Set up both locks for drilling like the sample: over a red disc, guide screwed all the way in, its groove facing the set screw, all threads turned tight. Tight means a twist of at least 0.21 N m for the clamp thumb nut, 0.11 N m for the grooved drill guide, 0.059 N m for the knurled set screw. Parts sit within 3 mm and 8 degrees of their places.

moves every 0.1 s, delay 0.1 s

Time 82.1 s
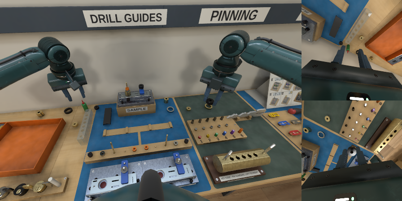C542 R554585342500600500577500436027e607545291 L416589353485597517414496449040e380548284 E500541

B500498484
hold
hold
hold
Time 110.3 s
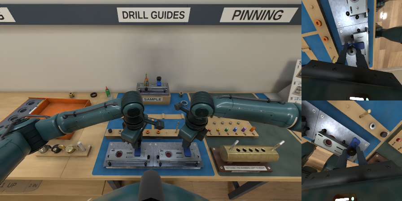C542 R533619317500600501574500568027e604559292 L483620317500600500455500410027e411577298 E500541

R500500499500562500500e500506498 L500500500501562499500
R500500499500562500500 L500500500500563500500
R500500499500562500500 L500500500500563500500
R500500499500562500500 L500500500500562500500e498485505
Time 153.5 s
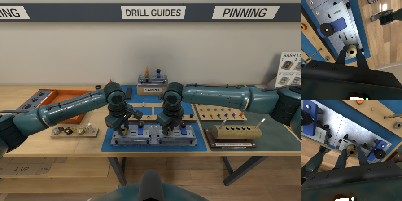C542 R515622334500600501584500555029e584556305 L465623334500600501437501422029e400571295 E500541

R500501500500562500500 L500500500500559500500
R500501500500562500500 L500500500500560500500e498490503
R500501500500562500500 L500500500501560500500
R500501500500562500500e500504499 L501500500501560501500
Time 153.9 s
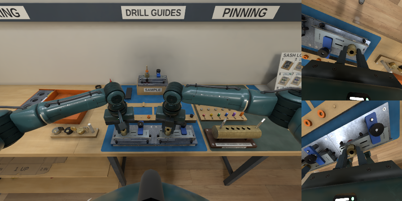C542 R515622334500600501595500470028e584558305 L465623334501600501400501497028e400567296 E500541

R500501500500562500500 L501500500501560501500
R500501500500562500500 L501500500500560501500
R500501500500562500500 L501500500500560501500
R500501500500562500500 L501500500500560501500e500491503
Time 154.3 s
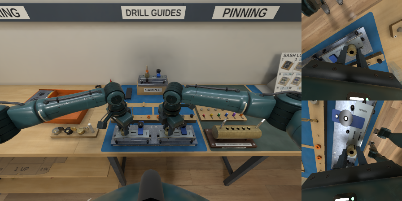C542 R515622334500600501536501407028e584560304 L465623334501600501432500574028e399564297 E500541

R500501500500563500500e501506498 L501500500501560500500
R500501500500562501500 L501500500501559500500
R500501500500562500500 L501500500501560500500
R500501499500562500500 L501500500501560501500
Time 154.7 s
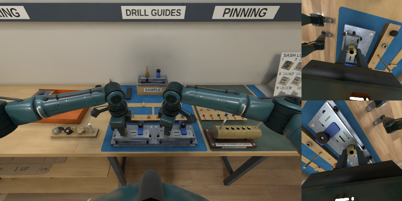C542 R515622334500600501450500413028e584563303 L465623334501600501511499599028e399561298 E500541

R500501499500562500500e500507497 L501500500501560501500e500491503
R500501499500562500500 L501500499500560500500
R500501499500562500500 L501500499500560500500
R500501499500562500500 L501500499500560500500
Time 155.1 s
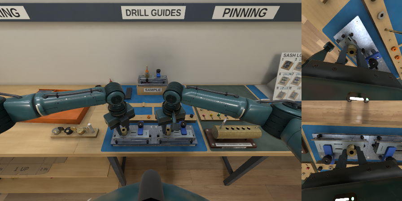C542 R515622334500600501401500484028e584567302 L465623334500600501583499556028e399558299 E500541

R500501499500562500500e499509497 L501500499500560500500
R500501499500562500500 L500500499500560500500
R499501499500562500500 L500500499500560501500e501493502
R499501499500558500500 L500501499500556501500
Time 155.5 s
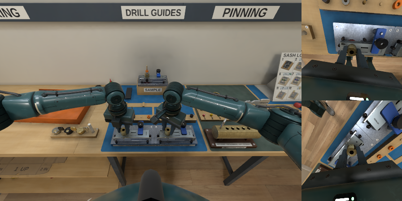C542 R516622334500600501426500567028e583571301 L465623334501600501596500474028e399556299 E500541

R499501499500537500500 L500500499500535500500
R499501499500514500500 L500500499500514500500
hold
hold
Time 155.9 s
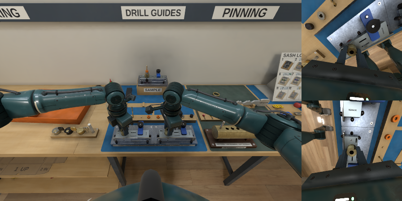C542 R516622334500600501473499596028e582574300 L465623334501600501570500428028e399555300 E500541

R499501499500475500510 L500500499500475500510
R499501499500450500509e503489504 L500500500500450500509
R499501499500439500500 L500500500500439500500
R499501499500438500500 L500500501500439500500e501503500
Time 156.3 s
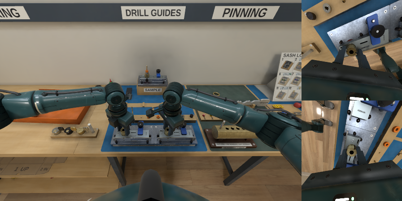C542 R515622334500600501443499582028e583572301 L465623334500600501589500455037e399556299 E500541

R500501499500437500500 L500500500500439500500
R500501499500437500500 L500500500500439500500
R500499501500438500500 L500500500500439499500
R500499501500439500500e501489504 L500500501500439499500e500504498
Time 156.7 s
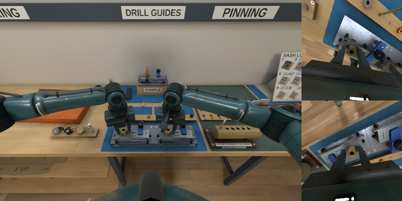C542 R515622334500600501400500507037e584568302 L465623334500600501592500540037e399558299 E500541

R500500501500439500500 L499500500500439500500
R500500500500438500500 L500500500500439500500
R500500500500438500500 L500500500500439500500
R500500500500439500500 L500500500500439499500
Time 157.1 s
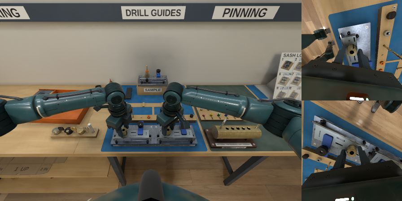C542 R515622334500600501431500428037e584564303 L465623334500600501528499596037e399561298 E500541

R500500500500438500500e500490503 L500500500500439499500e500505499
R500500500500438500500 L500500500500439499500
R500499500500439500500 L500500500499439499500
R500500500500439500500 L500500500499439499500
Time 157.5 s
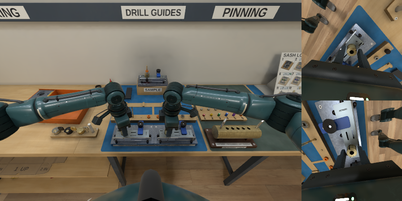C542 R515622334500600500513500401037e584561304 L465622334500600502444499583037e399563298 E500541

R500500500500438500500e499492502 L500500500500438500500
R500500500500439500500 L500500500500439500500
R500499500501439500500 L500500500500439500500e501506498
R500501500500438500500 L500500500500439499500
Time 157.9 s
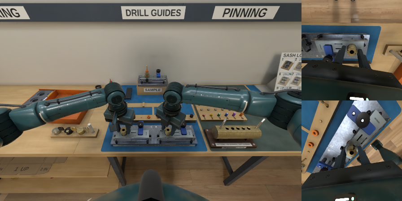C542 R515622334500600500584500446037e584558304 L465623334500600501400500510037e400567296 E500541

R500500500500438500500 L500500500500440499500
R500500500500438500500 L500501500499439499500
R500500500500439500500e500492502 L500500500500439500500e502508498
R500500500500447500481 L500500500500447500481
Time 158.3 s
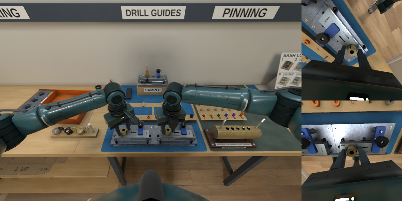C542 R515622334500600501595500532037e584557305 L465623334501600501429501430037e400571295 E500541

R500500500500488500500 L500500500500488500500
R500500500500532500500 L500501500500533500500
R500500500500557500500 L500500501500557500500e497489503
R500500500500561500500 L500500501500562500500
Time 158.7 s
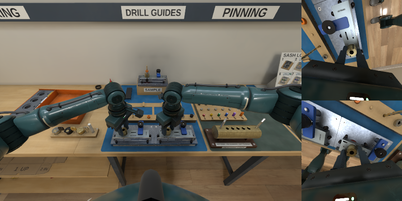C542 R515622334500600500586500551037e584555305 L465623334500600501445501416029e401572295 E500541

R500500500500562500500e500505499 L500500501501562500500
R500500500500562500500 L500500501501562501500
R500500500500561500500 L500500501501561501500
R500500500500561500500e501504499 L500500501501562500500e499489503
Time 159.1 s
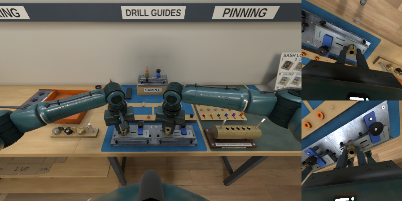C542 R515622334500600501594500466027e584558305 L465623334500600501401500490028e400568296 E500541

R500500500500562500500 L500500501500562500500
R500500500500561500500 L501500501501562501500
R500500500500561500500 L501500501501562501500
R500501500500562500500e501506498 L501500501501562500500
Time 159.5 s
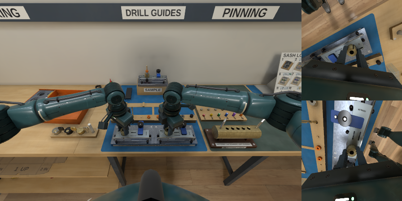C542 R515622334500600500534501406027e584560304 L465623334500600501429500570028e399564297 E500541

R500500500500561500500 L501500500501561500500
R500500500500562500500 L501500500501562501500e500490503
R500500500500562500500 L501500500501563501500
R500501500500562500500 L501500500500563500500
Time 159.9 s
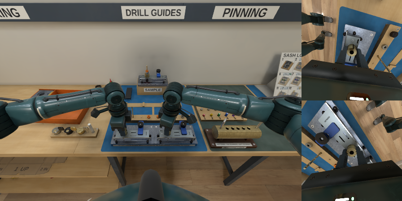C542 R515622334500600500449500414027e584563303 L465623334500600501510499600028e399561298 E500541

R500500500500561500500e500506498 L501500500500562500500
R500500500500562500500 L501500500500562500500
R500500500500561500500 L501500500500561500500
R500501500500562500500 L501500500500562500500e500491502
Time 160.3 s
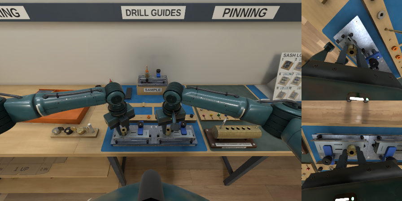C542 R515622334500600501401500485027e584566302 L465623334500600501584499555028e399558299 E500541

R500501500500561500500 L501500500500562500500
R500501500500562500500 L500500500501562500500
R500501500500562500500e498509497 L500500500501562500500
R500501500500557500500 L500500500500558501500
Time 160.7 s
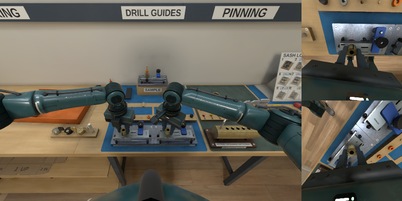C542 R515622334500600501426499568027e583571301 L465623334501600501595500469028e399556300 E500541

R500501500500537500500 L500500500500537501500
R500500500500515500500 L500500500500515500500
hold
hold
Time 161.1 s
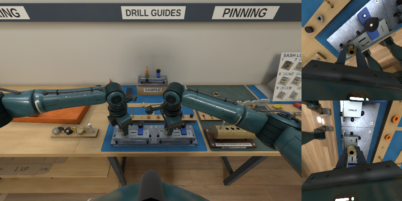C542 R515622334500600501473499596027e582574300 L465623334501600501565500424028e399555300 E500541

R500500500500475500511 L500500500500475500510
R500500500500451500500 L500500500500450500509
R500500500500439500500e503487504 L500500500500439500500e499503499
R500500500500439500500 L500500500500439500500
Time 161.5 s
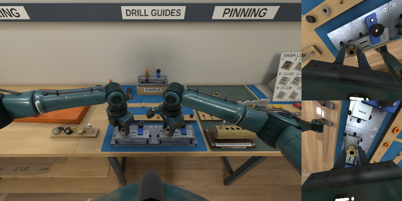C542 R515622334500600501442499582038e583572300 L465623334500600501586500450038e399556300 E500541

R500500500500439500500 L500500500500438500500
R501500500500438500500 L500500500500437500500
R501500500500438500500 L500500500500438500500e499503499
R500500500500438500500e501489504 L500500500500438499500
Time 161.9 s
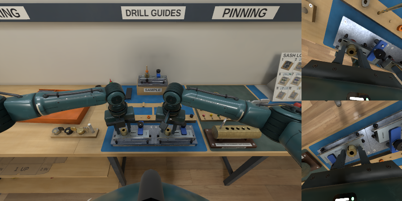C542 R515623334500600501400499508038e584568302 L465623334500600501594500535037e399558299 E500541

R499500500500439500500 L500500500500439499500
R500500500500439500500 L500500500500439500500
R500500500500438500500 L500500500500438500500
R500500500500439500500e500489503 L500500500500438500500
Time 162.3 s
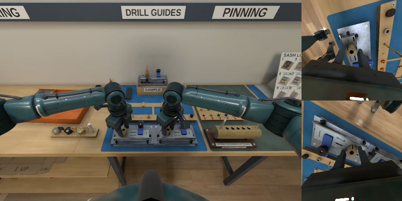C542 R515622334499600501431500427038e584564303 L465623334500600501532499595037e399560299 E500541

R500500500500439500500 L500500500500439499500
R500500500500438500500 L500500500500438499500
R500500500500439500500 L500500500499438499500e501505499
R500499501501439500500 L500500500499438500500
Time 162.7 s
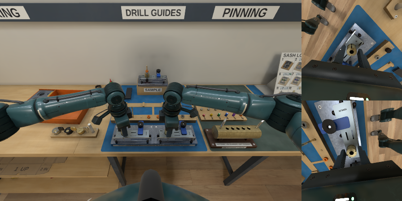C542 R516622334500600500513500401038e584561304 L465623334501600501446499584037e399564297 E500541

R500500500501438500500 L500500500500438500500
R500500500500438500500 L500500500500439500500
R500500500500439500500e499492502 L500500500500439499500
R500500500500439500500 L500500500500438499500
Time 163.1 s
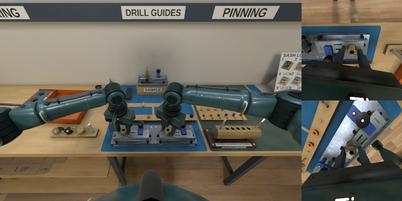C542 R516622334500600501585501447038e584559304 L465623334500600501401500512037e400567297 E500541

R500500500500439500500 L500500500500438500500e501507498
R500500500500438500500 L500500500500438500500
R500500500500439500500 L500500501500439499500
R500500500500446500480 L500500500500446499481
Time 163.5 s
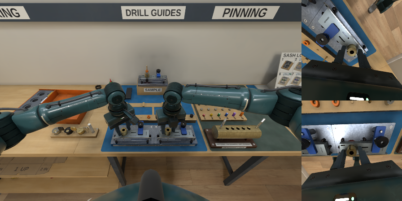C542 R515622334500600500595500531038e584556305 L465623334500600501428501431037e400570296 E500541

R500500500500487500500e500496501 L500500500500487500500e500500500
R500500500500532500500 L500500500500532501500
R500500500500557500500 L500500501500557500500
R500500500500562500500 L500500501500562500500
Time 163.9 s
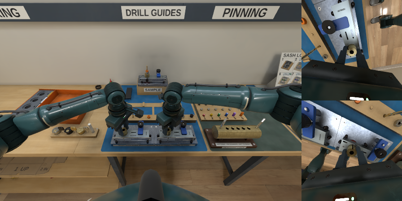C542 R515622334500600500586500552028e584555305 L465623334500600501445501416028e401571296 E500541

R500500500500561500500 L500500501501563500500e498489503
R500500500500562500500 L500500501501563500500
R500500500500562500500e500504499 L500500501501562501500
R500500500500562500500 L500500501501562501500
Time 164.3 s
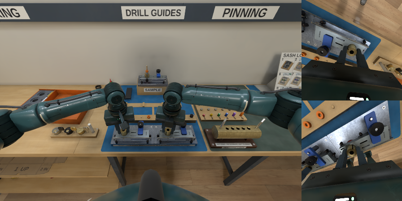C542 R515623334500600501594501466028e584558305 L465623334501600501400501490028e400567296 E500541

R501500500500562500500 L500500501501562501500
R501500500500561500500e500505499 L500500501500562501500
R501500500500562500500 L500500501500562501500e499490503
R501500500500562500500 L500500500501562501500
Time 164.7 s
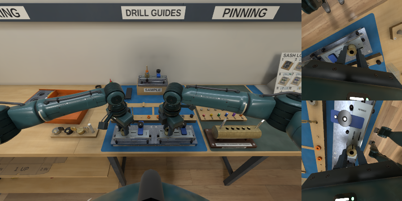C542 R515623334500600501534501406028e584560304 L465623334501600501429500571028e399564297 E500541

R501500500500561500500 L500500500501561501500
R501500500500561500500 L500500500501562501500
R501500500500562500500e500506498 L500500500501562500500e500491502
R501500500500562500500 L500500500501562500500
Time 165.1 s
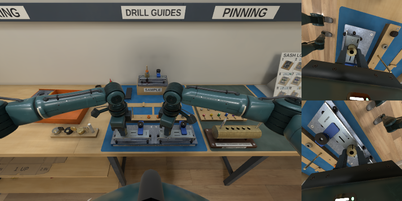C542 R515622334500600501448500414028e584564303 L465623334500600501511499599028e399561298 E500541

R501500500500561500500 L500500500501562500500
R501500500500562500500 L500500500501562501500
R500500500500562500500e500509497 L500500500501562501500
R500500500500562500500 L500500500500562500500
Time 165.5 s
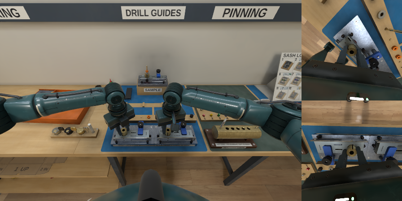C542 R515623334500600501401500485028e584567302 L465623334500600501584499555028e399558299 E500541

R500500500500561500500 L500500500500562500500e500491502
R500500500500562500500 L500500500500562500500
R500500500500562500500e499508497 L500500500500562501500
R500500500500558500500 L500500500501558501500
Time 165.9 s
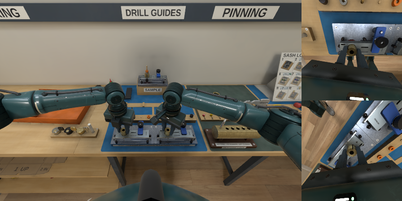C542 R515623334500600501426500567028e583571301 L465623334501600501595500469028e399555300 E500541

R500500500500537500500 L500500500501538500500
R500500500500515500500 L500500500500515500500
hold
hold
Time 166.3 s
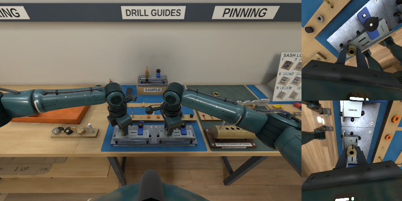C542 R515623334500600500473499596028e582574300 L465623334501600501565500424028e399554300 E500541

R500500500500475500510 L500500500500475500510
R500500500500450500509 L500500500500450500509
R500500500500439500500e503487504 L500500500500439500500e500504499
R500500500500439500500 L500501500500439500500
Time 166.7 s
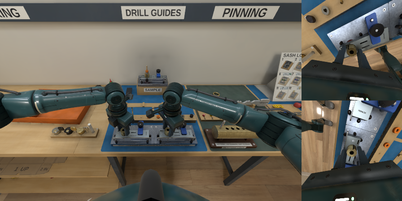C542 R515623334500600501442499582037e583572300 L465623334500600501586500450037e399556300 E500541

R500499500500438500500 L500500501500438499500
R500500500500438500500 L500500500500438499500e500505499
R500500500500438500500 L500500500500438500500
R501500500500439500500 L500500500500438500500
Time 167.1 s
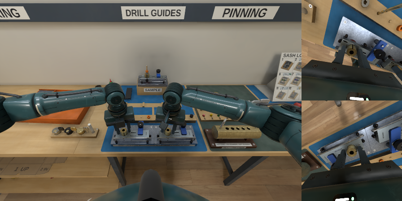C542 R515623334500600501400500507037e583568302 L465623334501600501594499535037e399558299 E500541

R500499500500439500500e501490503 L500500500500438499500
R500500500500439500500 L500500500500438499500
R500500500500438500500 L500500500499438500500e500504499
R500500500500438500500 L500500500499438500500
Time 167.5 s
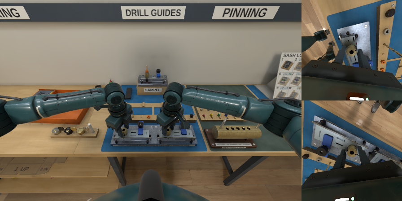C542 R515622334499600501431500428037e584564303 L465623334500600502532498595037e399561298 E500541

R500500500500439500500 L500500500500439500500
R500500500500439500500e499491503 L500500500500439499500
R500500500500438500500 L501500500500438499500
R500500500501438500500 L500500500500438499500e500506498
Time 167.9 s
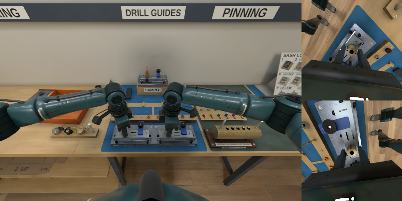C542 R516623334499600500512500401037e584561304 L465623334500600501447499585037e399563298 E500541

R500500500500439500500 L500500500500439500500
R500500500500439500500 L500500500500438500500
R500500500500439500500 L500500500500438499500
R500500500500439500500e499492502 L500500500500439499500e501507498
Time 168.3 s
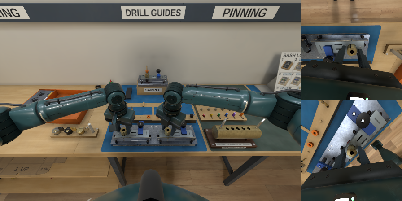C542 R516622334499600500585501447037e584558304 L465623334500600501401500512037e400566297 E500541

R500500500501438500500 L500500500500438499500
R500500500501438500500 L500500500499438499500
R500500500500438500500 L500500500499438499500
R500500500500447500481 L500500500500447500481e502506498
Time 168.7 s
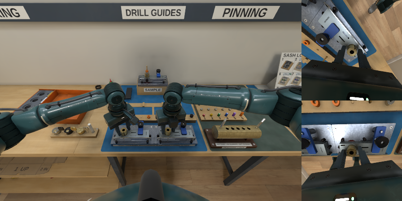C542 R516623334500600501595500532037e584556305 L465623334501600501428501430037e400570296 E500541

R500500500500487500500 L500500500500487500500
R500500500500532500500e500500500 L500500500500532501500
R500500500500557500500 L500500501501557500500
R500500500500562500500 L500500501501562500500
